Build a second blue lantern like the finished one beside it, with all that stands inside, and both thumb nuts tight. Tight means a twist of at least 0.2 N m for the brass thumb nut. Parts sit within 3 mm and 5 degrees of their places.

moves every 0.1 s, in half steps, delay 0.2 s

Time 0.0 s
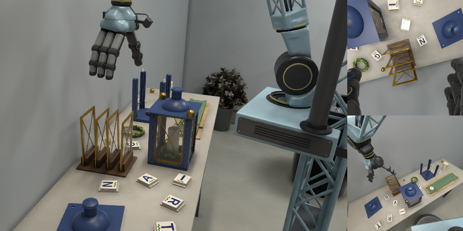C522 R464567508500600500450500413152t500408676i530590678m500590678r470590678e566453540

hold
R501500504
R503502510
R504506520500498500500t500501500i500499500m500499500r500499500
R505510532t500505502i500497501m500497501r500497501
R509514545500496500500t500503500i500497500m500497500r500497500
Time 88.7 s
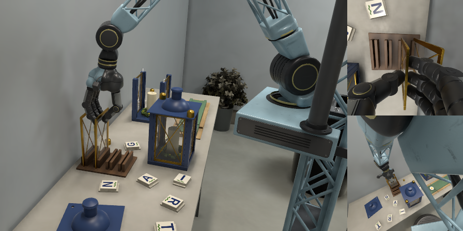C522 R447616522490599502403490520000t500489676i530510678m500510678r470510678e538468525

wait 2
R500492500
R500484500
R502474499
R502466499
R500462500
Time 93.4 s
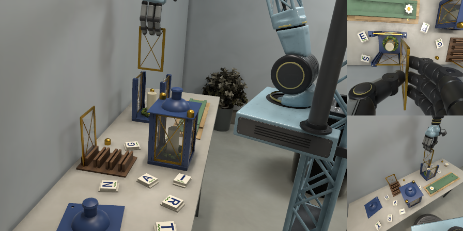C522 R482556626498599489480489403000t500489676i530510678m500510678r470510678e570454562

R519502578
R515502573
R513504565
R510508547
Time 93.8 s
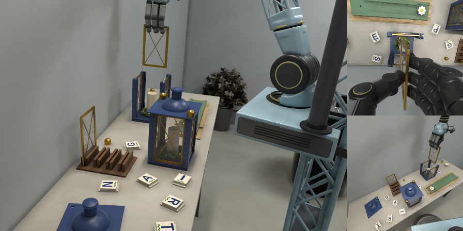C522 R485557643498599490480490402000t500489676i530510678m500510678r470510678e567458570

R507516531
R504524513e487508506
R503528503
R501524498
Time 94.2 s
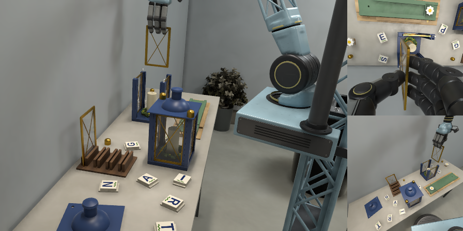C522 R487559652498599490480490402000t500489676i530510678m500510678r470510678e564461576

R500516500
R500506500
hold
hold
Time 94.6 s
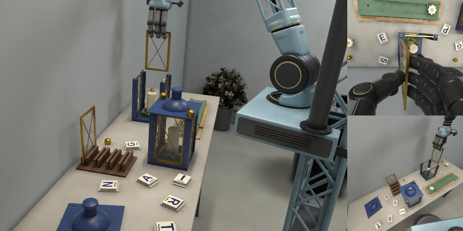C522 R487564652498599490480490402000t500489676i530510678m500510678r470510678e562462576

hold
R500502500
R499504498
R499504498
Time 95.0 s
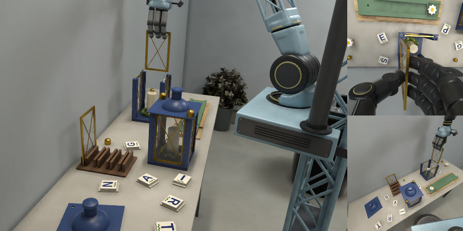C522 R487564652498599490480490402000t500489676i530510678m500510678r470510678e562462576

R499504498
R499504498499500498500
R499506498
R499506498
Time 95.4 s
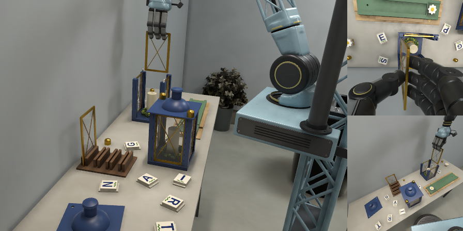C522 R487565652498599490480490402000t500489676i530510678m500510678r470510678e562462576

R499506498
R500504500
R500504500
R500506500
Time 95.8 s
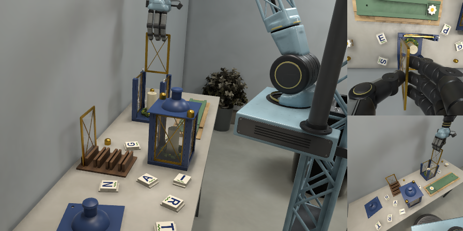C522 R487567652499599490480490402000t500489676i530510678m500510678r470510678e562462577

R500506500
R500506500
R502508499
R501512498
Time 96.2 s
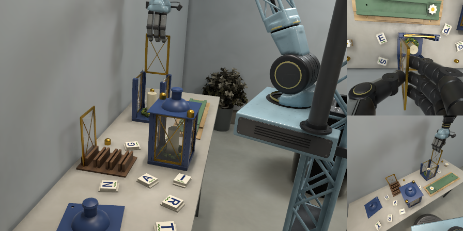C522 R487568652499599490480490402000t500489676i530510678m500510678r470510678e561462577

R502514499
R500512500
R500510500
R500506500
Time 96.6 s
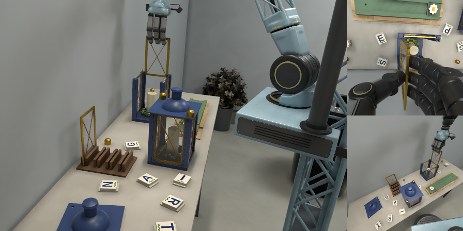C522 R487571652499599490480490402000t500489676i530510678m500510678r470510678e561463578

hold
hold
hold
R500504500
R500514500
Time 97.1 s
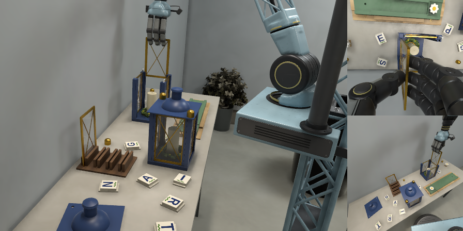C522 R487572652499599490480490402000t500489676i530510678m500510678r470510678e560463578

R500528500t500524487m500486493
R501542498
R501550498
R500554500
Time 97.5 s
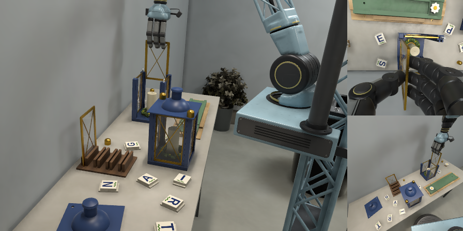C522 R487577652499599490480490402000t500489676i530510678m500510677r470510678e560464579

R500556500
R500558500
R500556500
R502556499
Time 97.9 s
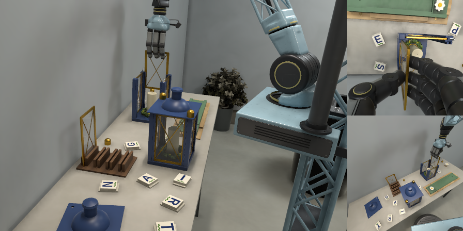C522 R487589651499599490480490402000t500489676i530510678m500510677r470510678e557466582

R500558500e479518512
R500556500
R502552499
R502546499
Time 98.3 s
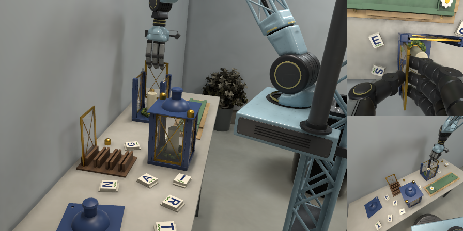C522 R487602652499599490480490403000t500489676i530510678m500510677r470510678e553470585

R502534499
R500522500
R500514500
R500512500
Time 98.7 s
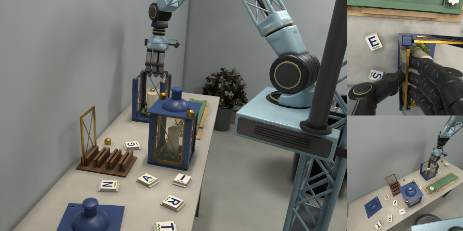C522 R487611652499599490480490402000t500489676i530510678m500510677r470510678e550474588

R500512500
R499510498
hold
R502500499
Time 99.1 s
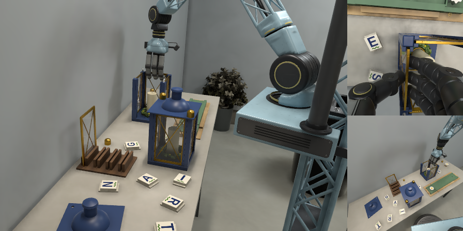C522 R487613652499599490480490402000t500489676i530510678m500510677r470510678e549475589

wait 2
R500500500t500518491i500488494m500490495r500489495
Rt500506498i500496499m500496499r500496499
Rt500499500i500501500m500501500r500501500
hold
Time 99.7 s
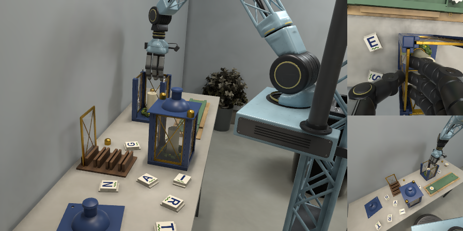C522 R487614652499599490480490402000t500489676i530510678m500510677r470510678e549475589

Rt500499500i500501500
Rm500501499r500501499
Rt500498499i500503499m500503499r500503499
Rt500493499i500507499m500508500r500507500
Rt500491499i500508499r500507500
Rt500493500i500505500m500505501r500505500
Rt500497500m500501500r500502500
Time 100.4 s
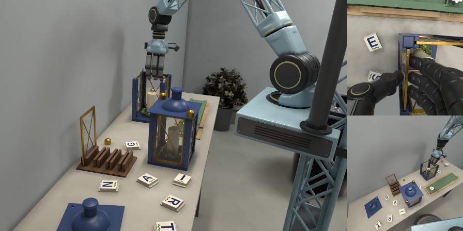C522 R487614652499599490480490402006t500485676i530514678m500514677r470514678e548475589

hold
Rm500499500
hold
hold
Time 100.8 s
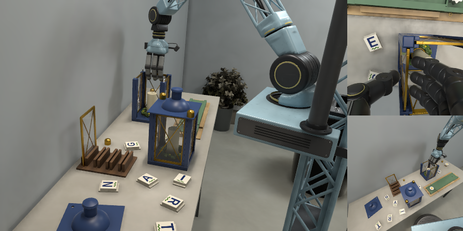C522 R487614652499599490480490402017t500479676i530519678m500518678r470519678e548475589

R500492500
R500484500
R501474502
R501466502
R501456502
R499448496
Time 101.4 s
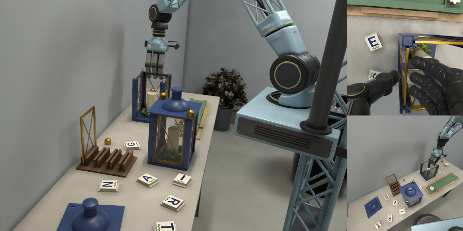C522 R487611652499599490480490402016t500479676i530519678m500518678r470519678e550474589

R496444485500504500500
R490446472498510501500e512476463
R483464451499520502500
R477486434497528503500
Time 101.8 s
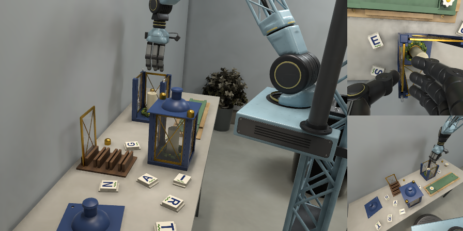C522 R487601651498599490479490403016t500479676i530519678m500518678r470519678e553470585

R474498426497532503500
R472500425497534505500t500501500i500499500r500499500
R471500423497534505500t500502500
R471498421497534505500t500501500
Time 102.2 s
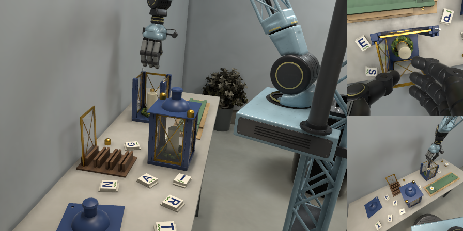C522 R482596638494599489461488409016t500479676i530519678m500518678r470519678e555465576

R471498423497532503500t500502500m500499500r500499500
R473498422495532506500t500500501m500500501
R473500422495534506500
R473500422497534505500t500499500
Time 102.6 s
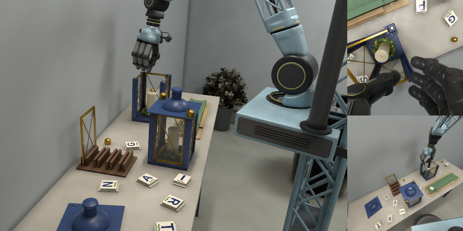C522 R476596621489599490440485421015t500480676i530518678m500518678r470518678e557461567

R471500421497532505500e501488454
R471502423497532505500t500500499
R471502423497532505500
R474502424497534503500
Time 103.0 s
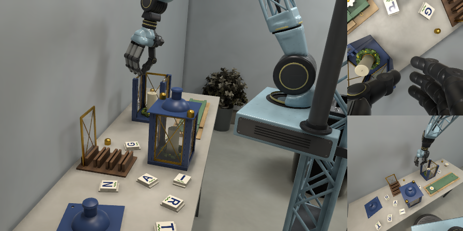C522 R470596604482598491423481439015t500480676i530518678m500518679r470518678e558458558

R473500422497534503500
R471502421497532505500
R471500423497532505500
R473500422497532505500
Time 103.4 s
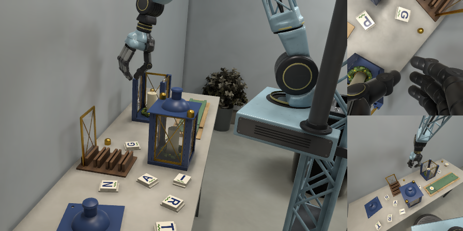C522 R464596588478597494411478461015t500480675i530518678m500518679r470518678e559456549

R471500423497534505500
R471500423497534505500t500501500i500499500m500499499
R471502423497532505500m500498499r500499500
R473502422497532505500m500499499
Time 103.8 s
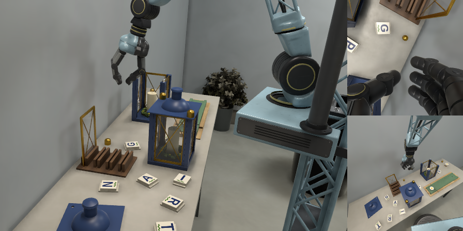C522 R458596571474596499405474485015t500480675i530518678m500518679r470518678e559456540

R471502423497534505500t500501500m500499500e491506440
R469502424497532505500m500500501
R467504422499522502500
R465506423501510502500
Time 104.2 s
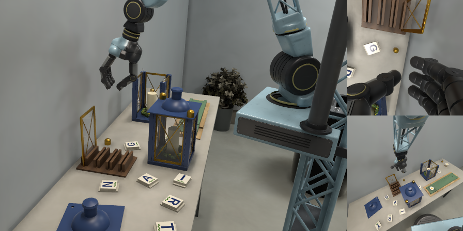C522 R452597554471596504405471509013t500481675i530517678m500517678r470517678e558456529

R462506419t500499500m500500499
R460508420m500500499
R462512426
R467520437e474524462
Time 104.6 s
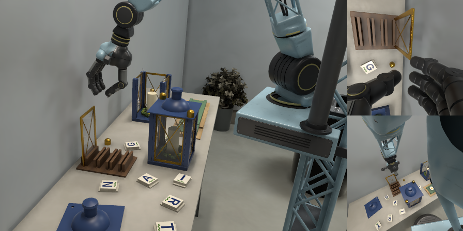C522 R444598537470595506407469520013t500481675i530517678m500517679r470517678e554459518

R476528461498500501500
R483534486
R490530501
R497520503
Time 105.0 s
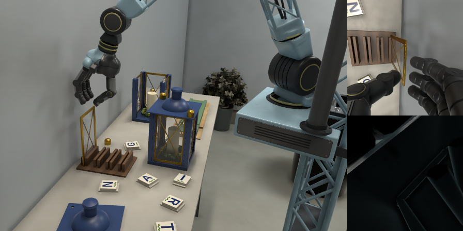C522 R437602524470595506407470519014t500480675i530517678m500517678r470517678e548464510

hold
hold
R500500500
hold
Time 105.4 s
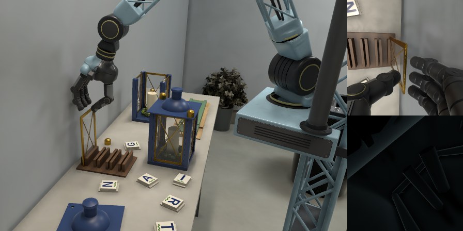C522 R436607524470595506407469520014t500480675i530517678m500517678r470517678e545466510

hold
hold
R500504500
R498512501
R496520501
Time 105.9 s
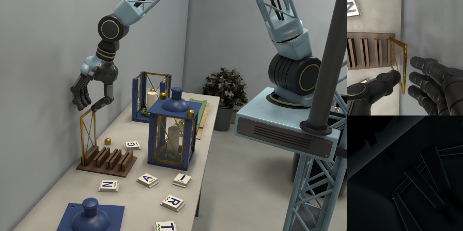C522 R436607524470595506407469520014t500480675i530517678m500517678r470517678e545466510

R496524501
R496524501
R497520503
R499514502499500498500
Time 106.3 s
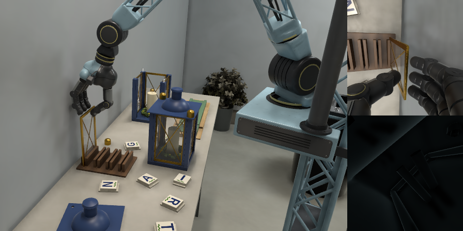C522 R435611524470595506407470519014t500480675i530517678m500517678r470517678e542468510

R500508500498500494500
R501504498498500492500
R504504499497500490500
R504506501499500488500
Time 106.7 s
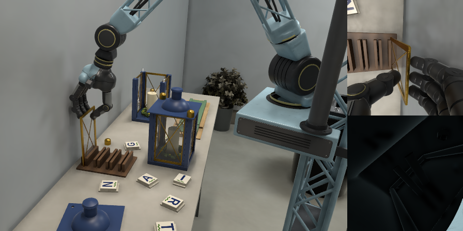C522 R435614524473596505406472520014t500480675i530517678m500517678r470517678e539470510

R502506501499500490500
R502506499498500492500
R504504499498500492500
R502502501
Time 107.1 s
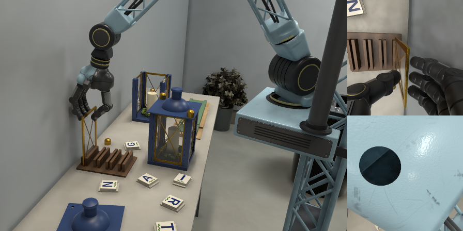C522 R435615524480598504404479520014t500480675i530517678m500517678r470517678e537472510

R500502500499500498500
hold
hold
Ri500499500m500499500r500499500
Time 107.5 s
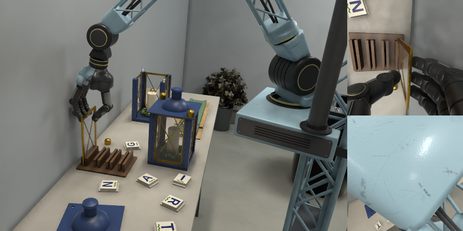C522 R436616524483598503404482520014t500480675i530517678m500517678r470517678e535473510

R498500501t500504500i500496500m500496500r500495500
hold
Ri500496500m500496500r500495500
Rt500504500i500496500m500496500r500495500
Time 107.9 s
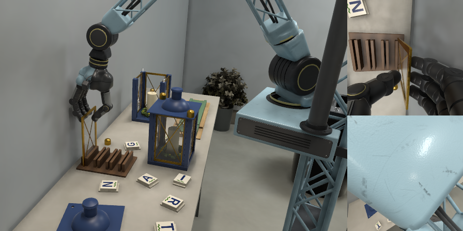C522 R436616524483598503404482520011t500481675i530515678m500515678r470515678e535473511

Rt500504500i500496500m500496500r500495500
Ri500496500m500496500r500495500
Rt500499500i500495500m500495500r500500499
Rt500504498i500499499m500498499r500497498
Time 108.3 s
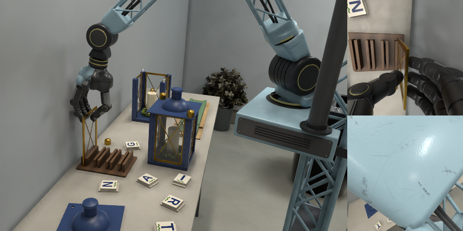C522 R436616524483598503404482520003t500485676i530511678m500511678r470510679e535473511

Rt500514493i500494497m500494497r500492496
Rt500524488i500491495m500491495r500487495
Rt500525488i500489495m500489495r500486495
Rt500524488i500489495
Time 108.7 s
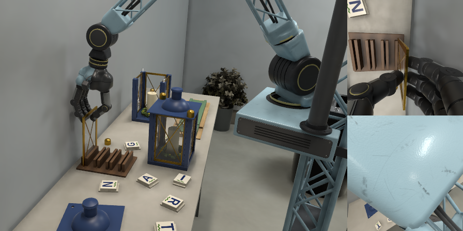C522 R436616524483598503404482520000t500486675i530509677m500509677r470509677e535473511

Rt500523488m500489495r500487494
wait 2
R500492500
R500484500
R502472499
R502464499e515488496
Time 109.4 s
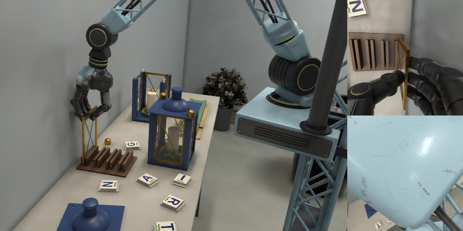C522 R436615524483598504404482520000t500487675i530509677m500509677r470508678e535473510

R502462501
R504462501
R507460504
R514456504
